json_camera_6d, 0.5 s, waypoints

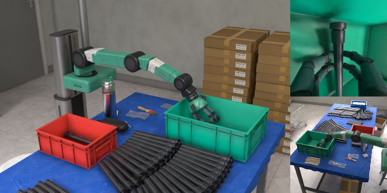R 321 141 1829, 52 85 2, 65 -38 -66, 19, tips 19 -18 145, 18 17 145, -18 17 145, -18 -18 145. Camera 1642, -3 -92 -39
{"arm": {"position": [0.321, 0.141, 1.829], "rotation": [0.554, -0.358, 0.751, 0.649, -0.379, -0.660], "gripper": 0.019, "thumb": [0.019, -0.018, 0.145], "index": [0.018, 0.017, 0.145], "middle": [-0.018, 0.017, 0.145], "ring": [-0.018, -0.018, 0.145]}}

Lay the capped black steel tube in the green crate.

{"arm": {"position": [0.322, 0.156, 1.834], "rotation": [0.554, -0.358, 0.752, 0.649, -0.379, -0.659], "gripper": 0.004, "thumb": [0.018, 0.003, 0.136], "index": [0.018, -0.011, 0.132], "middle": [-0.018, -0.012, 0.130], "ring": [-0.018, 0.012, 0.130]}}
